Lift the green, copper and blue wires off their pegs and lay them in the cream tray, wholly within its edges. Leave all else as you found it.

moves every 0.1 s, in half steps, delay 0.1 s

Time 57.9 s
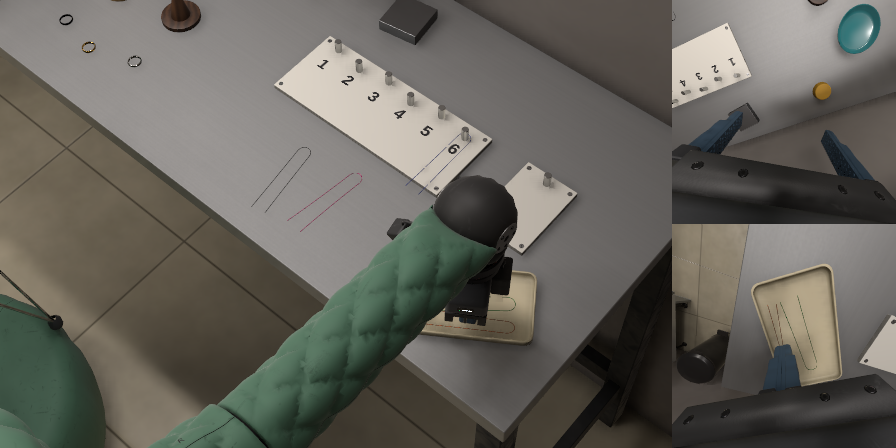C557 R517803410500600500520500598000e422741325 L480765555500600500477500597110e374726623

R499516511
R498508504
hold
R499496501
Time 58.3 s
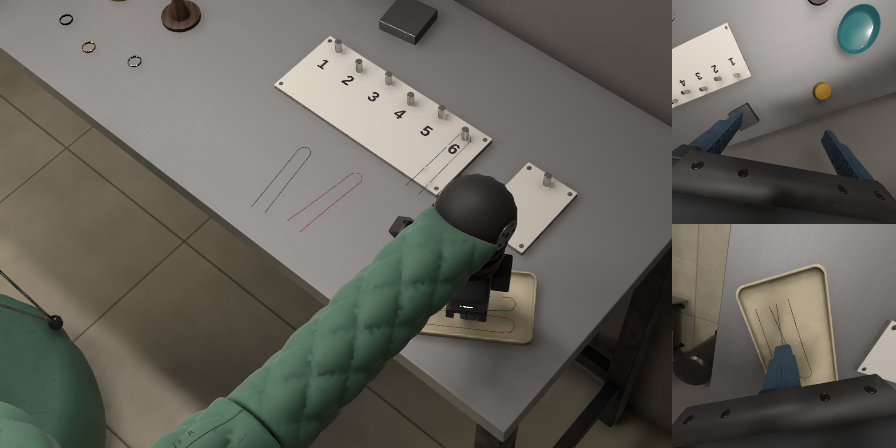C557 R517807413500600500520500598000e423742327 L480765555500600500477500597110e374726623

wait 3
R497496503
hold
R498496504
R497496503
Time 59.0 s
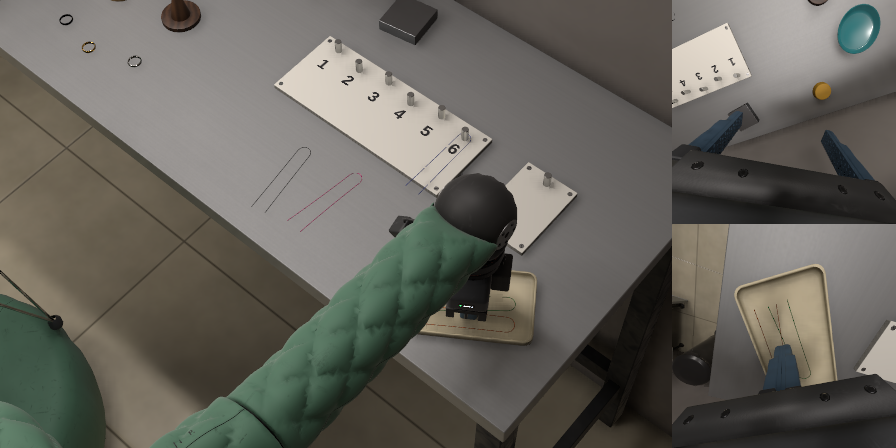C557 R517807413500600500520500598000e424742327 L480765555500600500477500597110e374726623

hold
hold
hold
R499496501500500500507
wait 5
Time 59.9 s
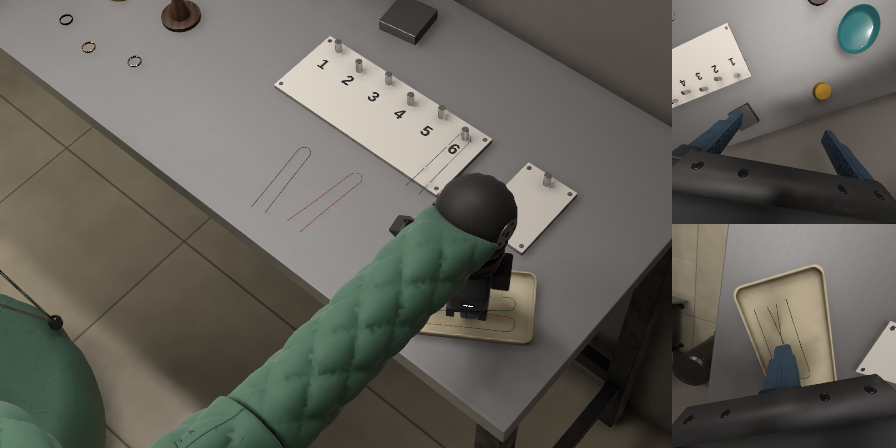C557 R517807413500600500520500598000e424742327 L480765555500600500477500597110e374726623

hold
hold
R499486501500498500500
R497470503500496500500
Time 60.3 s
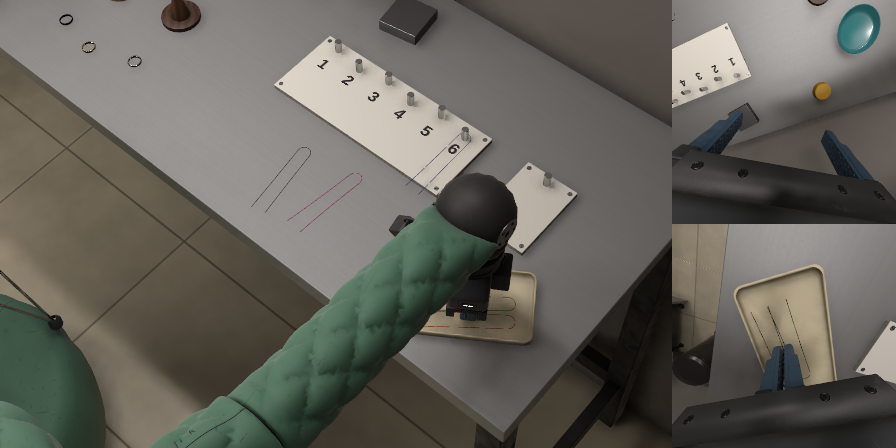C557 R517807413500600500520500598004e424742327 L480765555500600500477500597110e374726623

R496454511500488500507
R495444528500476500500e521482532
R494450548500468500500e527482543
R493466565500464500500e532488552
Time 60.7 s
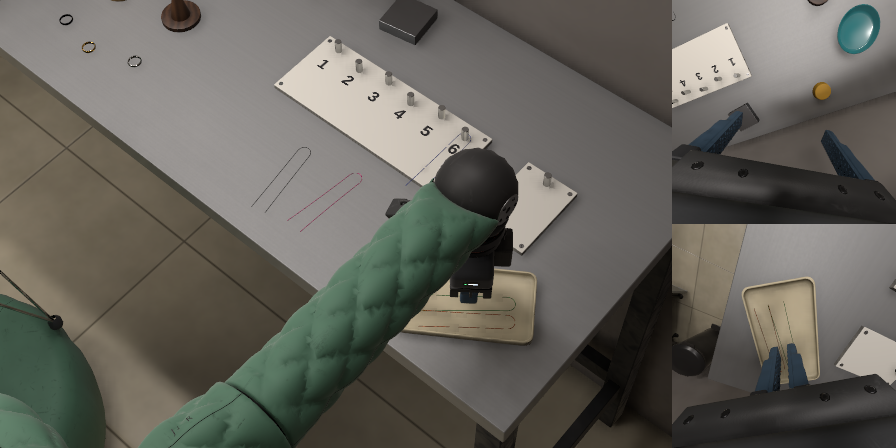C557 R517797417500600500507500600011e424739329 L480765555500600500477500597110e374726623

R496484571500464500500e536498556
R497492578500462500500e539502562
R494496578500462500500e537500563
R492496579499464499500e537502566
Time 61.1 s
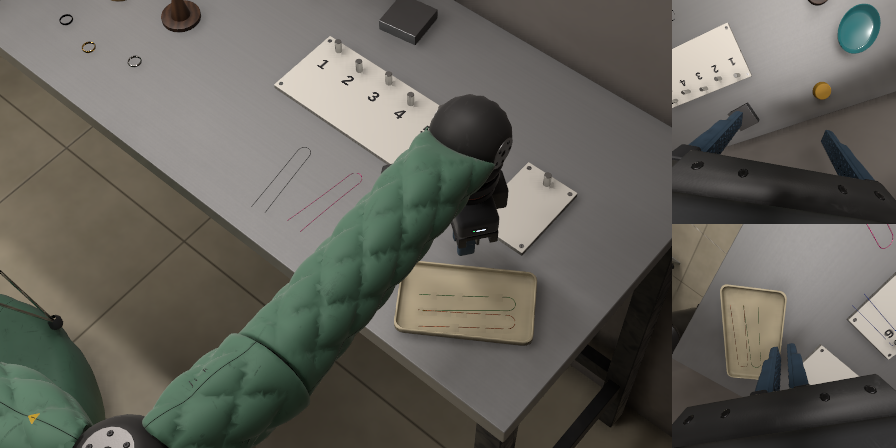C557 R517795432500600500480500598011e430737337 L480765555500600500477500597110e374725623

R494494578499464499500
R492496576500464500500
R492498576500464500500
R494498578500462500500
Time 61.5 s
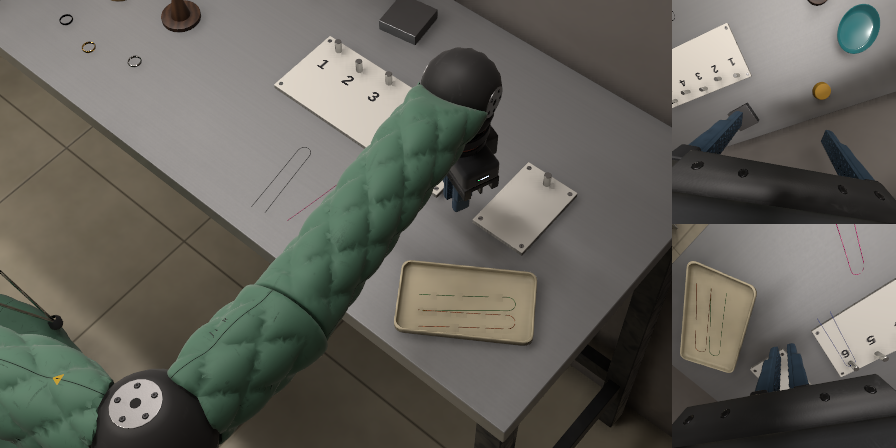C557 R516794449500600500454500589011e435736348 L480765555500600500477500597110e374726623

R495500576501464499500
R494504575501464499500e530510570
R495508563500470500500e524508564
R494514548500476500500
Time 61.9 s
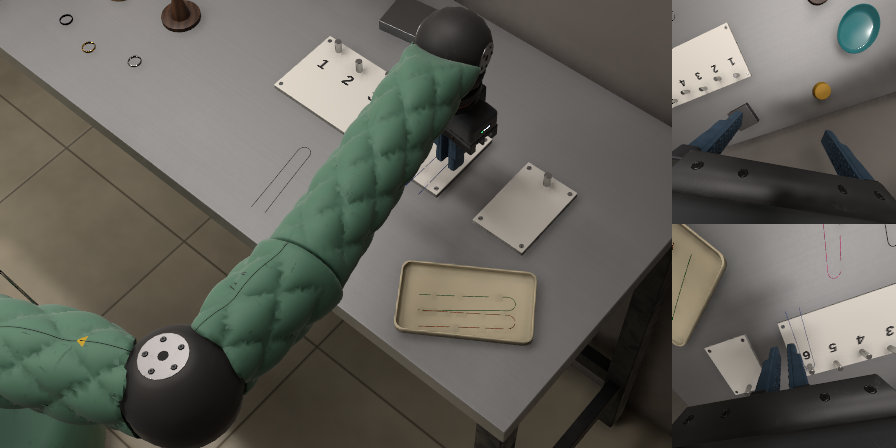C557 R515796465500600500432500573011e440737360 L480765555500600500477500597110e374726623

R496514525500486500500
R498508510
hold
R499498499
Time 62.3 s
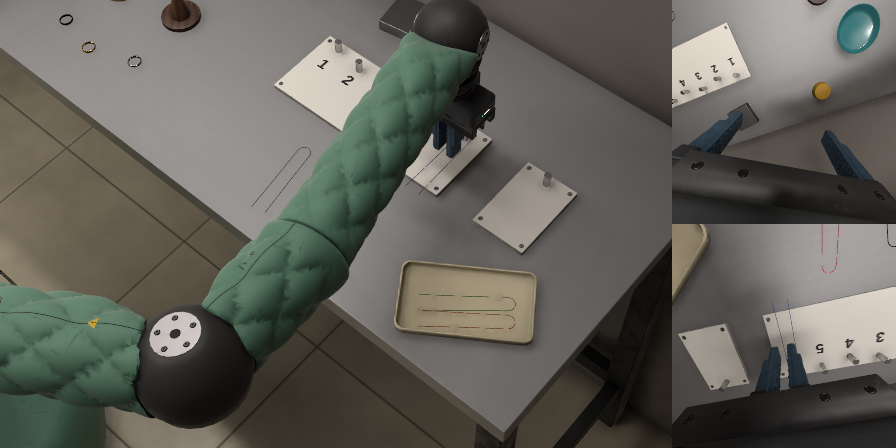C557 R515799470500600500426500567011e442738365 L480765556500600500477500597110e374726623

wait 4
R497498497
hold
R497496497
hold
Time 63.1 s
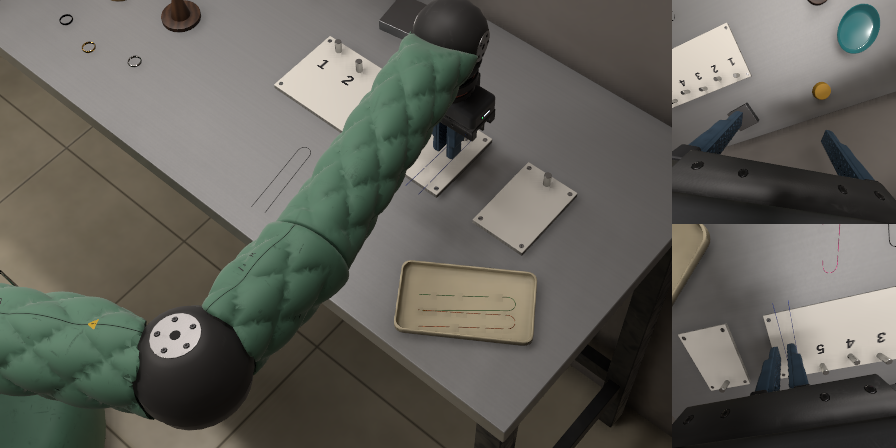C557 R515799470500600500426500567011e442738365 L480765555500600500477500597110e374726623

R499496499
R499500499
R499508499
R501516499
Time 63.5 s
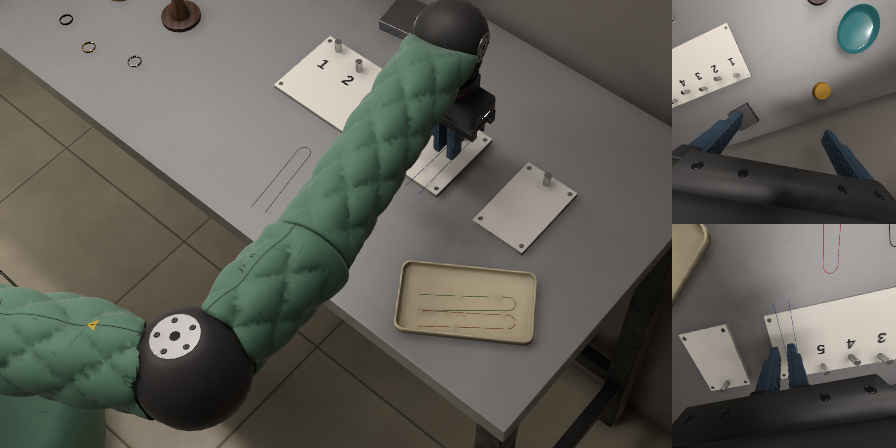C557 R515799470500600500426500567011e442738365 L480765556500600500477500597110e374726623

R501524499501500499500
R500528500
R499522499
R499514499
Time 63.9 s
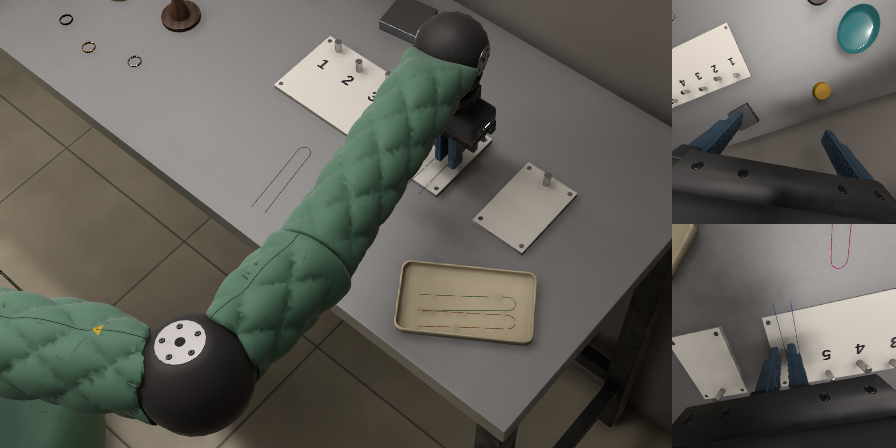C557 R515805470500600500426500567011e443741365 L480765555500600500477500597110e374726623

R497506500
R497504500
hold
hold
R499500499500500500497
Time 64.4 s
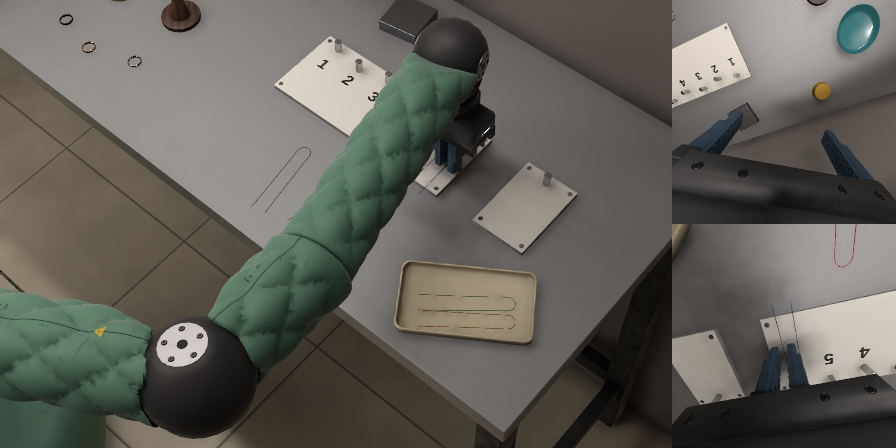C557 R515807470500600500426500567011e443742365 L480765556500600500477500597110e374726623

hold
hold
R499500499500500500497
hold
hold
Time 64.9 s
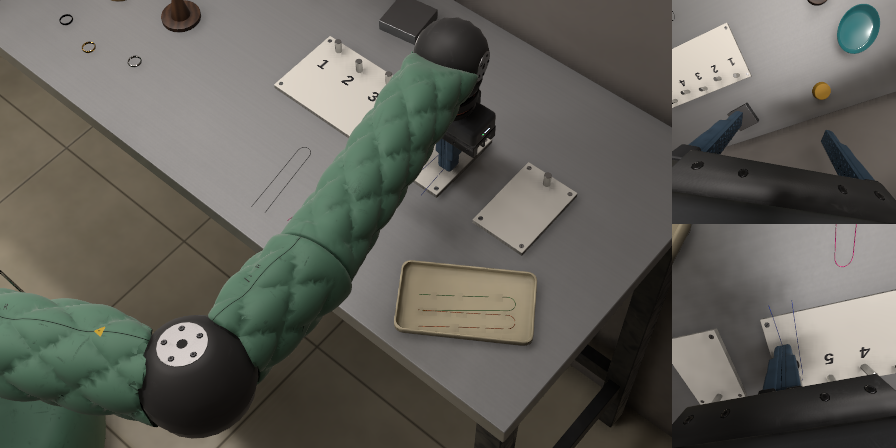C557 R515807470500600500426500567000e443742365 L480765556500600500477500597110e374726623

R499494499
R499484499
R497470500
R497454500
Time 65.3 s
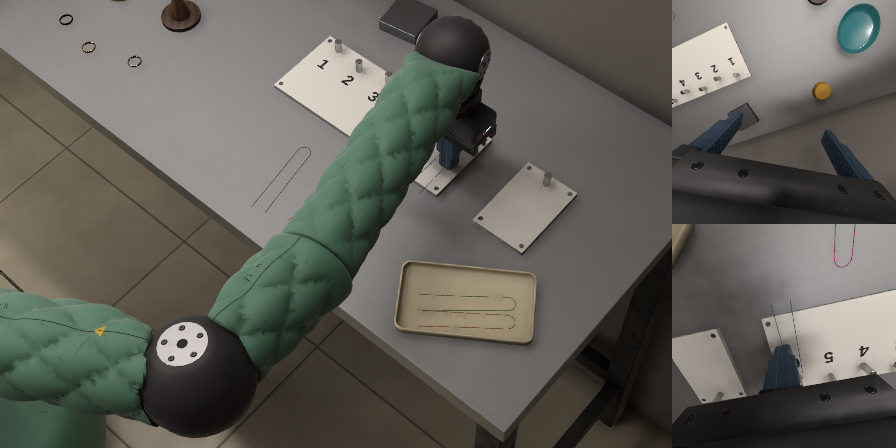C557 R515805469500600500426500567000e443742365 L480765555500600500477500597110e374726623

R497448500
R497448500e502480517
R497454500e503484519
R499462499
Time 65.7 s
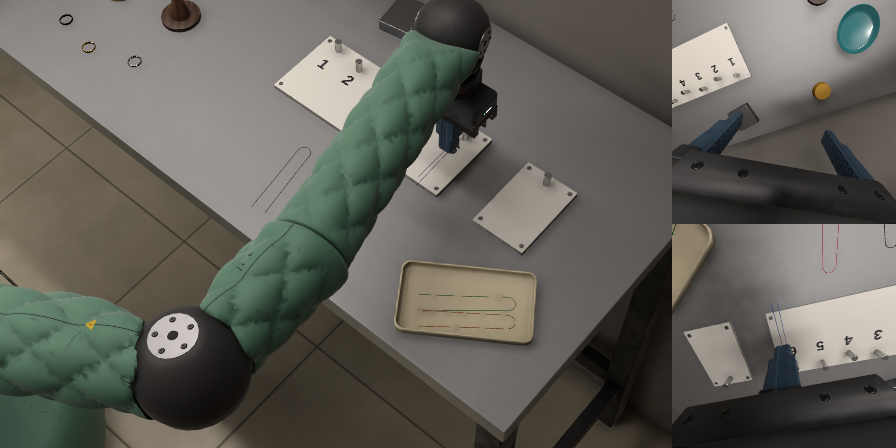C557 R515795469500600500426500567000e442737365 L480765555500600500477500597110e374726623

R499478499
hold
hold
R497496500
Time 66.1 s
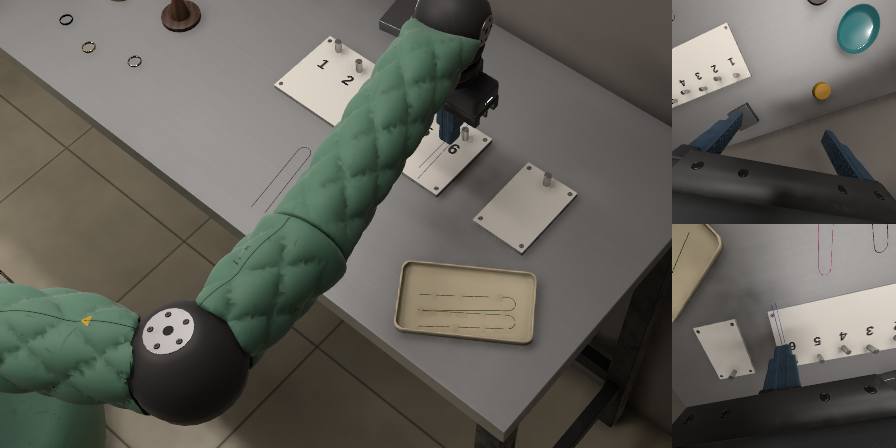C557 R515792469500600500426500567000e442735365 L480765556500600500477500597110e374726623

hold
hold
hold
hold
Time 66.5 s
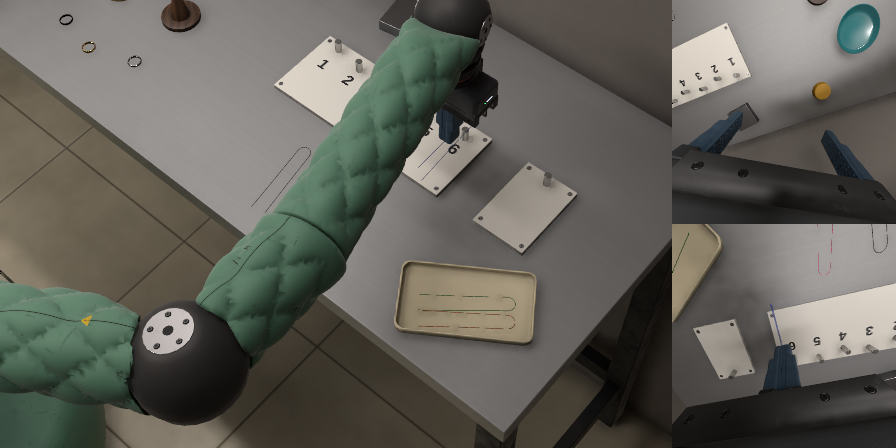C557 R515791470500600500426500567000e442735365 L480765555500600500477500597110e374726623

hold
hold
R499496501
hold
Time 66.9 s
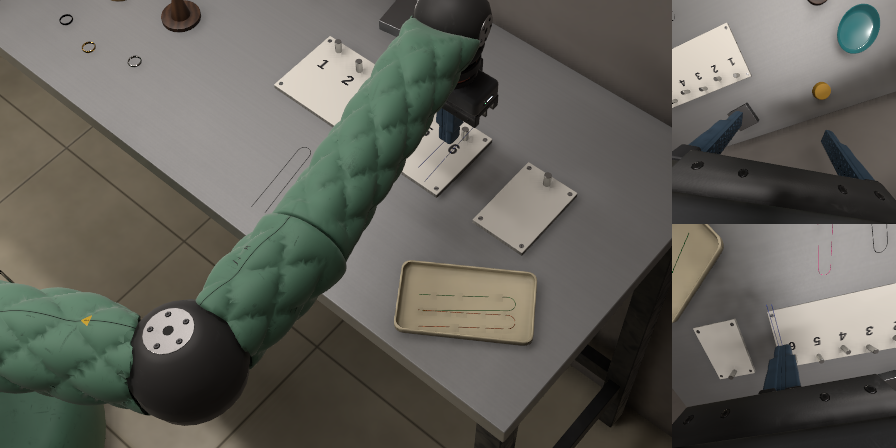C557 R515791470500600500426500567000e442735365 L480765556500600500477500597110e374726623

hold
hold
hold
hold
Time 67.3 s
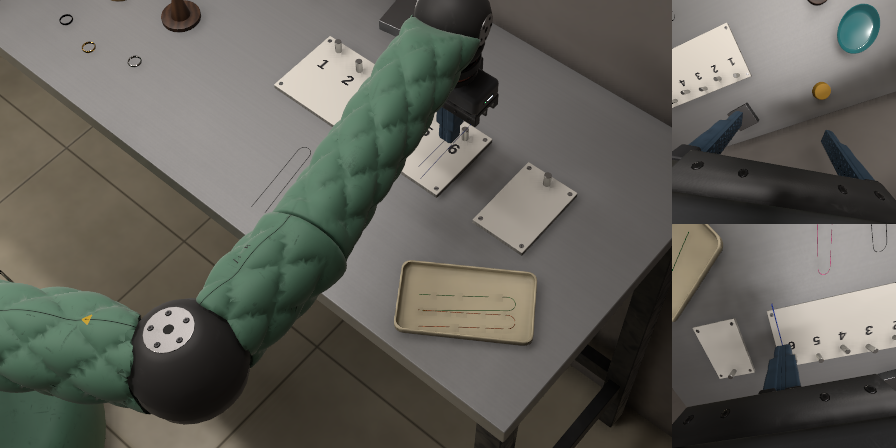C557 R515791470500600500426500567000e442735365 L480765556500600500477500597110e374726623

hold
hold
hold
hold
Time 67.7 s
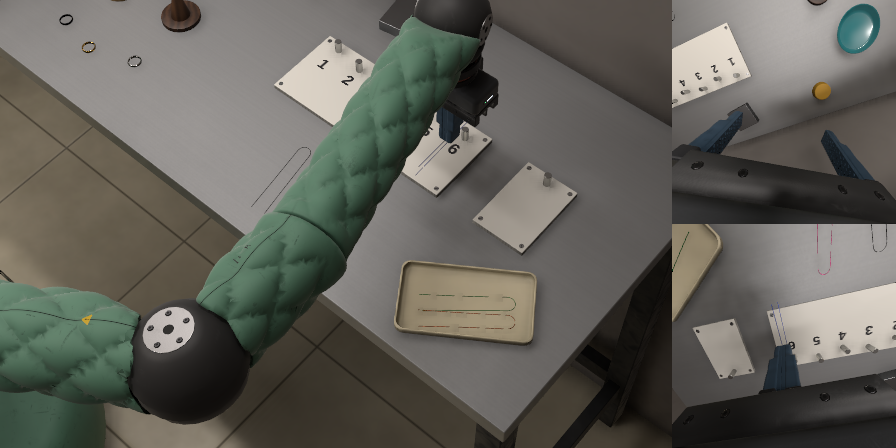C557 R515791470500600500426500567000e442735365 L480765556500600500477500597110e374726623

hold
hold
hold
hold
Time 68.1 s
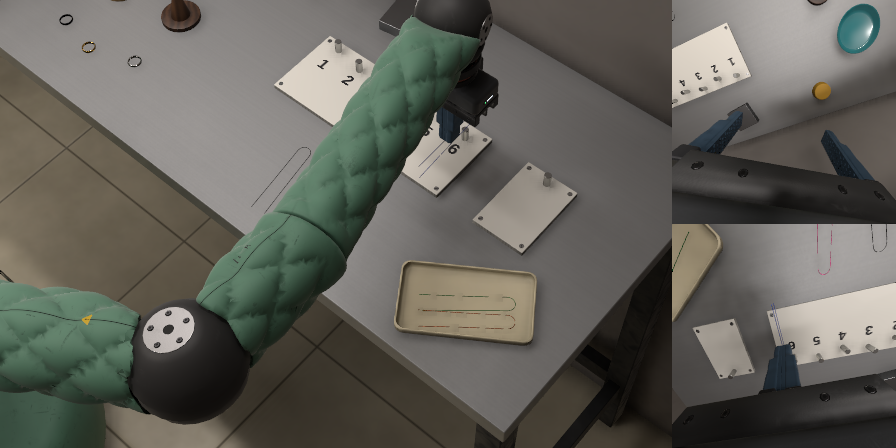C557 R515791470500600500426500567000e442735365 L480765556500600500477500597110e374726623

hold
hold
hold
R500494484500508500500
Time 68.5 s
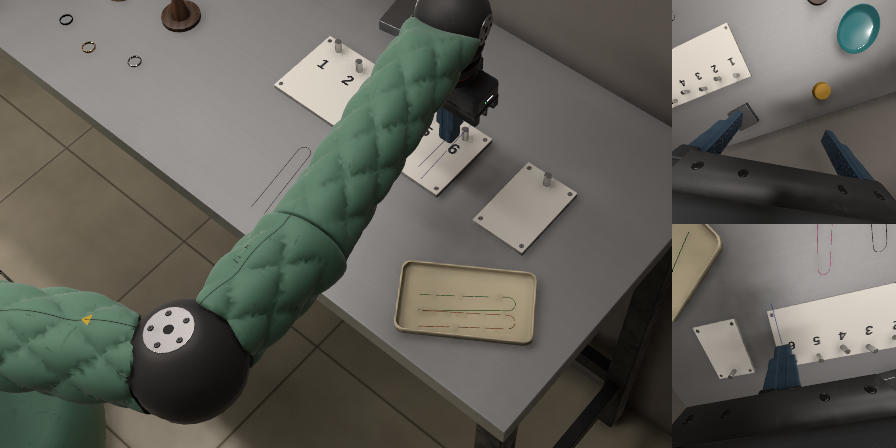C557 R515791470500600500426500567000e442735365 L480765556500600500477500597110e374726623

R500490470500518500500
R503488452500528500500
R504490444500534500500
R504492438500538500500
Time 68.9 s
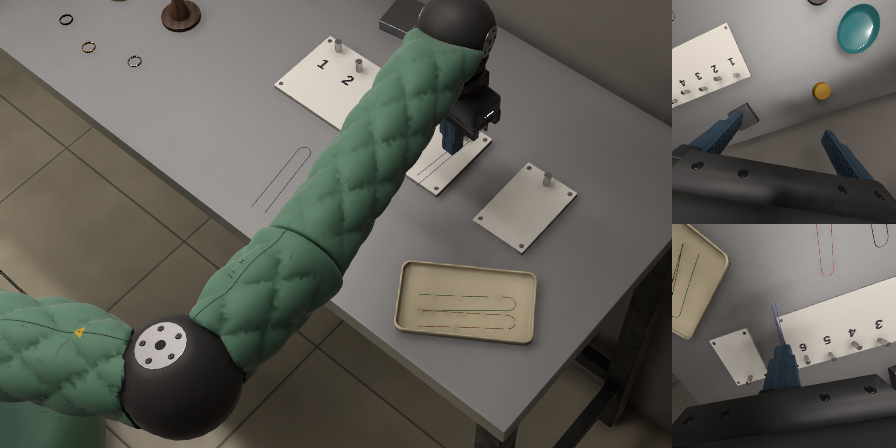C557 R516790463500600500437500578000e440734361 L480765556500600500477500597110e374726623

R504494438500538500500
R504496441500536500500e491500478
R505496439500538500500
R505496439500538500500
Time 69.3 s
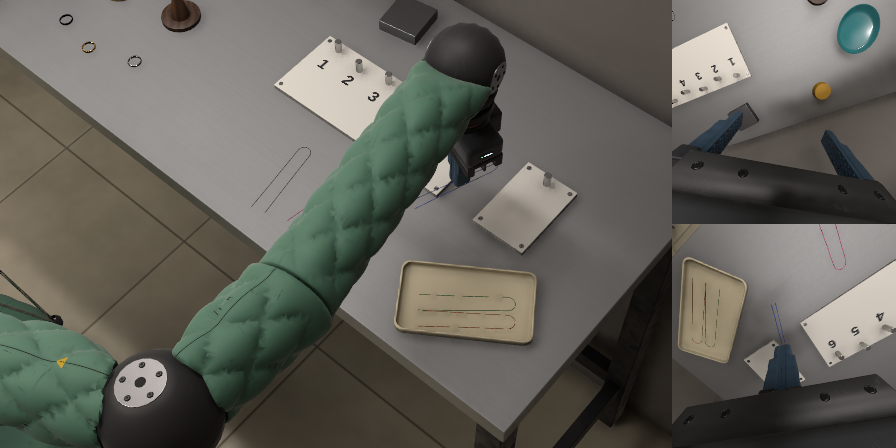C557 R517790450500600500461500592000e437734352 L480765555500600500477500597110e374726623

R504498438500538500500
R505500439500536500500
R505502442500536500500
R504510444500538500500
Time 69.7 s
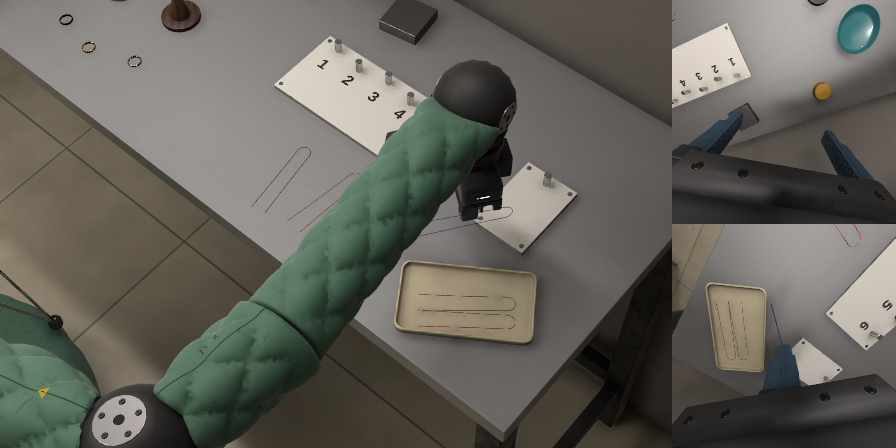C557 R519790437500600500488500599000e433734344 L480765555500600500477500597110e374726623

R502520448500538500500
R502532460500536500500e499514493
R501540477500530500500
R499534490500518500500
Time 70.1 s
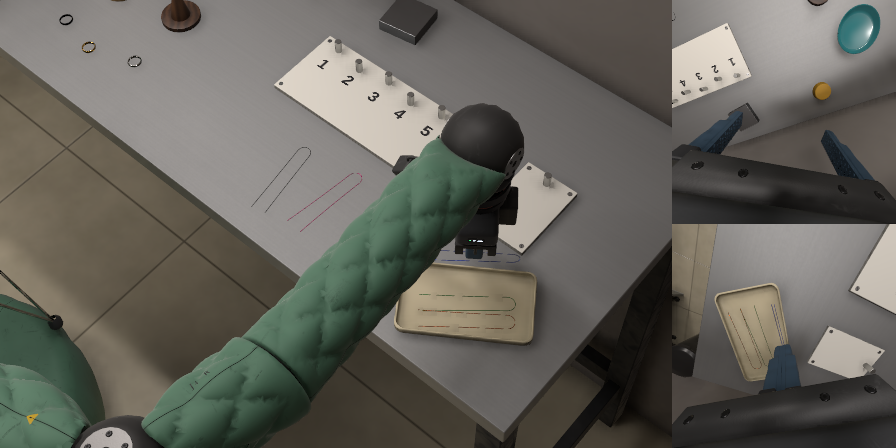C557 R520796427500600501515499599000e429736337 L480765555500600500477500597110e374726623

R496528493
R496518490
R495516486
R493512483
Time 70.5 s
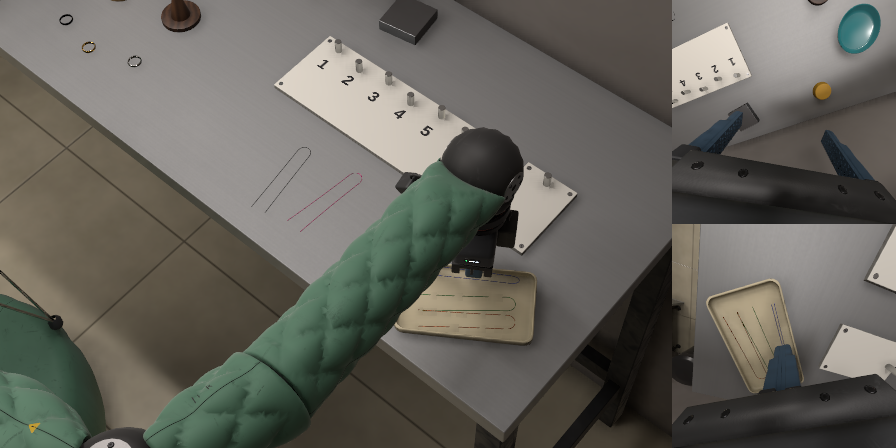C557 R520802424500600501520499598000e429739335 L480765555500600500477500597110e374726623

R493512483
R495514486
R495516491
R497508497
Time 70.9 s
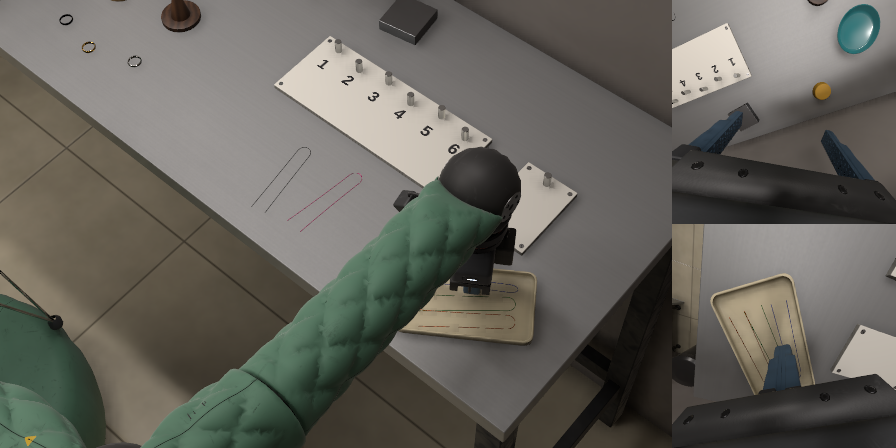C557 R519806421500600501520499598000e427741333 L480765555500600500477500597110e374726623

R497500500
hold
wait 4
R498496504
hold
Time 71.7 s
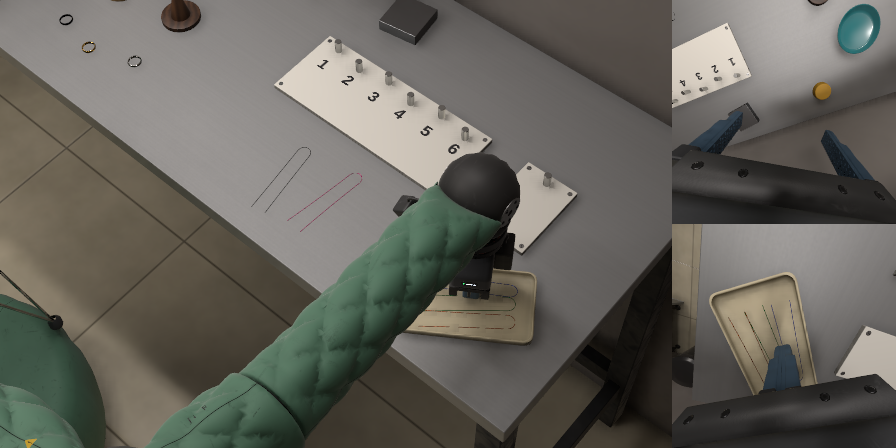C557 R519807420500600501520499598000e427742332 L480765555500600500477500597110e374726623

hold
hold
R497496500500500500507
hold
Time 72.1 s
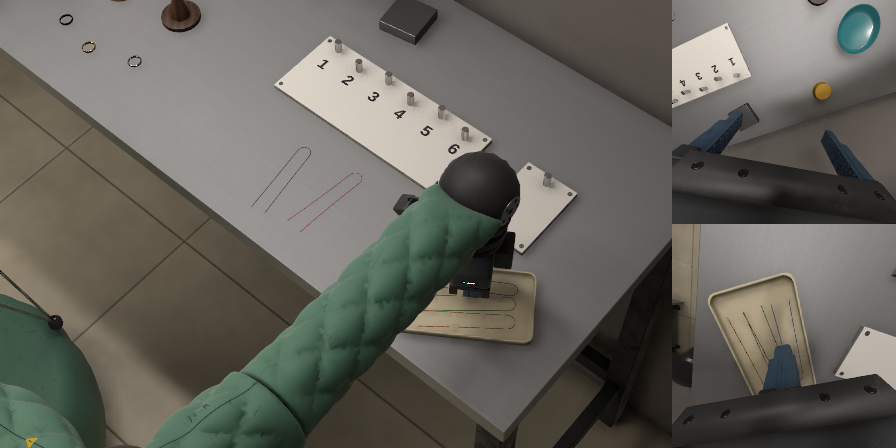C557 R519807421500600501520499598000e427742332 L480765555500600500477500597110e374726623

hold
hold
R497488503
R497472503
R499448501499500499507
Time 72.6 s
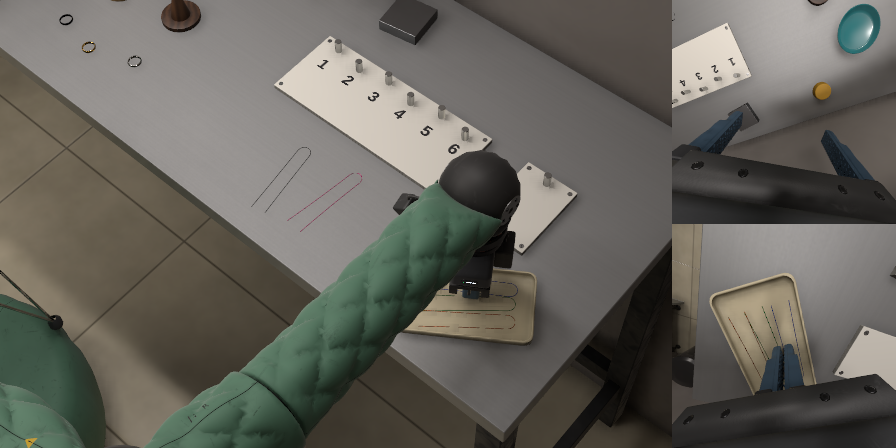C557 R519806421500600501520499598004e427741332 L480765555500600500477500597110e374726623

R497426500e507474517
R496412501500500500536e506468519
R499406501e507470520
R499418501e509476522
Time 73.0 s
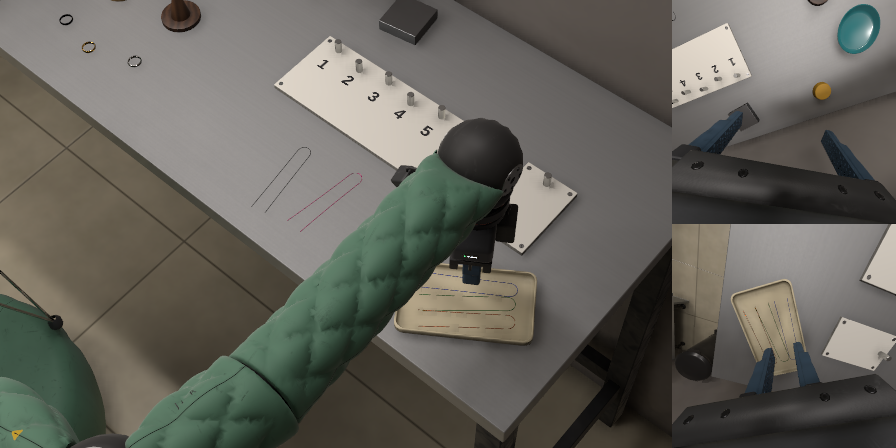C557 R519790421500600501520499598038e426735332 L480765555500600500477500597110e374726623

R499438501
R497462500
hold
hold
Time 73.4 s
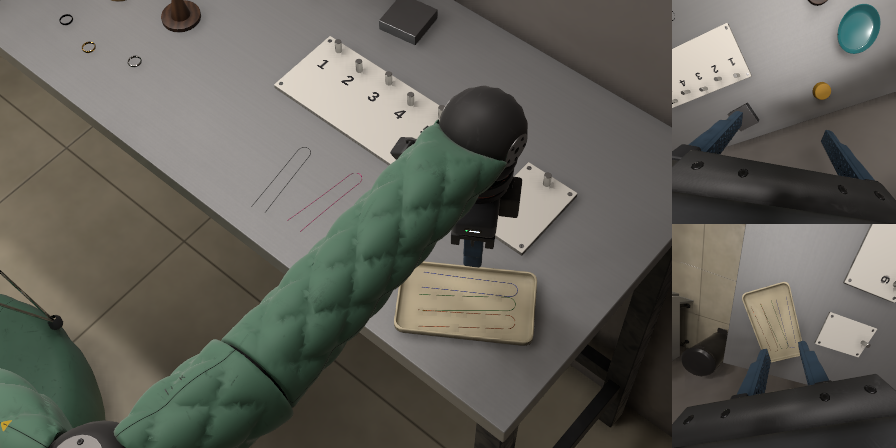C557 R519779421500600501520499598040e426731333 L480765555500600500477500597110e374726623

hold
hold
hold
hold
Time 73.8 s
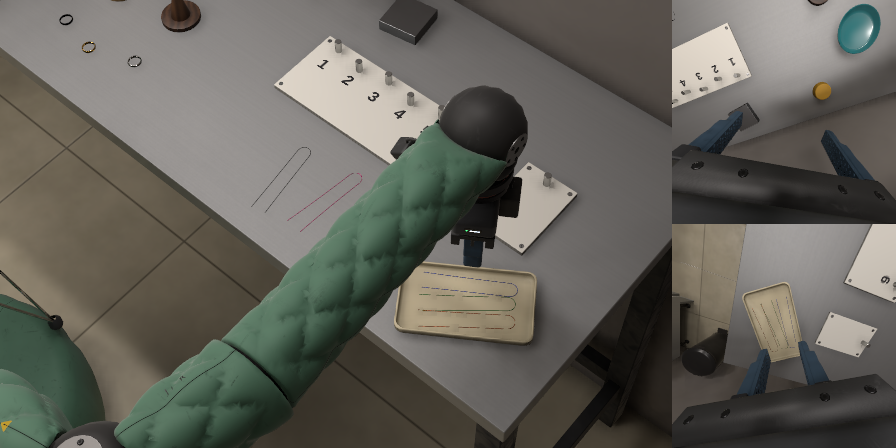C557 R519779421500600501520499598040e425731333 L480765555500600500477500597110e374726623

hold
hold
hold
hold
